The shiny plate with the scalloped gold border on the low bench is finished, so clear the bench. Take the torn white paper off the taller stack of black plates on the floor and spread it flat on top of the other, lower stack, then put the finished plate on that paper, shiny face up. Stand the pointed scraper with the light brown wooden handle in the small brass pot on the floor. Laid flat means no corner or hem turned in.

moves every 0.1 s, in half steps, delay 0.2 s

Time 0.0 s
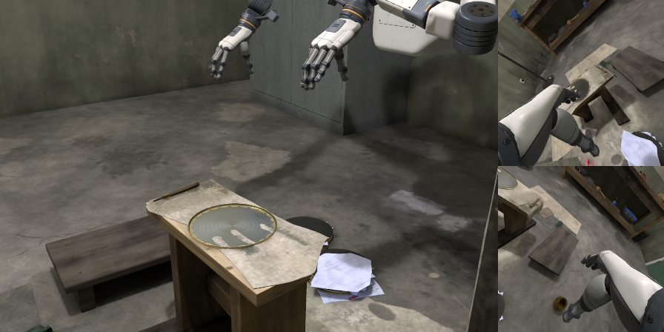C523 R486583638501600501414501449096t515488623i521606624m504606625r487607622l472604602e539494693 L540566538500600500586500552096t515512623i521394624m504394625r487393622l472396602e607533502

hold
R500502500 L500502500
R500510500e500510500 L500510500e500510500
R500522500e500522500 L500522500e500522500
R500532500e500532500 L500532500e500534500
R500540500e500540500 L500540500e500540500
R500548500e499550502 L500548500e502544501
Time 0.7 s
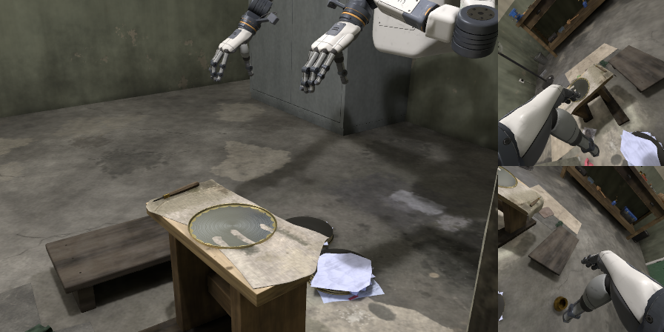C523 R486586638501600501414501449096t515488623i521606624m504606625r487607622l472604602e539496693 L540568538500600500586500552096t515512623i521394624m504394625r487393622l472396602e607535502

R500550500e501554503 L500550500e504544500
R500544500e499546502 L500544500e503542499
R500540500e500540500 L500540500e500540500
R500540500e500540500 L500540500e500540500
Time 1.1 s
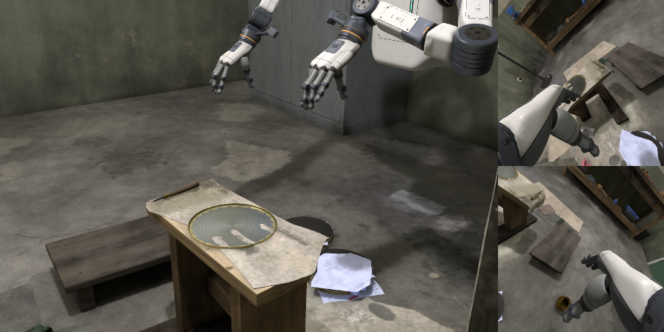C523 R486596638501600501414501449096t515488623i521606624m504606625r487607622l472604602e539507694 L540579538500600500586500552096t515512623i521394624m504394625r487393622l472396602e608545502

R500538500e500540500 L500538500e500540500
R500536500e500536500 L500536500e500538500
R500536500e498534499 L500536500e498536499
R500540500e500540500 L500540500e500538500
